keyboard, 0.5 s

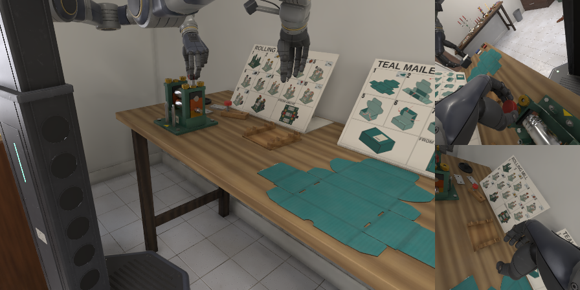R 183 164 833, 0 100 0, 27 0 96, 44, tips 15 17 124, 22 76 126, 4 76 126, -13 76 121, -27 78 109. L -88 212 1069, 0 100 -1, -39 1 92, 22, tips 19 -28 124, 24 -63 125, 6 -66 125, -10 -43 55, -22 -42 51. Base. Camera 411, 0 41 91, 100 0 0

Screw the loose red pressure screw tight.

L> z10 thumb 9 16 4 index 1 -10 1 middle 0 -11 2
